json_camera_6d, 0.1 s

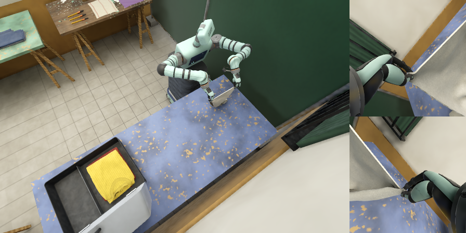R 272 -136 1260, 8 53 85, 60 65 -46, 0, tips 14 36 103, 18 50 106, 3 45 104. L 487 -240 1309, 8 59 80, -40 -72 57, 0, tips 13 -39 102, 18 -47 105, 2 -43 102. Base. Camera 1397, 1 -42 -91
{"right": {"position": [0.272, -0.136, 1.260], "rotation": [0.797, -0.541, 0.266, 0.599, 0.654, -0.462], "gripper": 0.000, "thumb": [0.014, 0.036, 0.103], "index": [0.018, 0.050, 0.106], "middle": [0.003, 0.045, 0.104]}, "left": {"position": [0.487, -0.240, 1.309], "rotation": [-0.912, 0.368, -0.183, -0.404, -0.719, 0.566], "gripper": 0.000, "thumb": [0.013, -0.039, 0.102], "index": [0.018, -0.047, 0.105], "middle": [0.002, -0.043, 0.102]}, "base": [0.000, 0.000, 0.000]}

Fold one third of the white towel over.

{"right": {"position": [0.269, -0.155, 1.234], "rotation": [0.809, -0.527, 0.262, 0.581, 0.643, -0.499], "gripper": 0.000, "thumb": [0.018, 0.068, 0.082], "index": [0.016, 0.023, 0.091], "middle": [0.004, 0.035, 0.099]}, "left": {"position": [0.482, -0.262, 1.284], "rotation": [-0.912, 0.369, -0.181, -0.401, -0.701, 0.591], "gripper": 0.000, "thumb": [0.018, -0.069, 0.082], "index": [0.016, -0.024, 0.092], "middle": [0.004, -0.036, 0.099]}, "base": [0.000, 0.000, 0.000]}
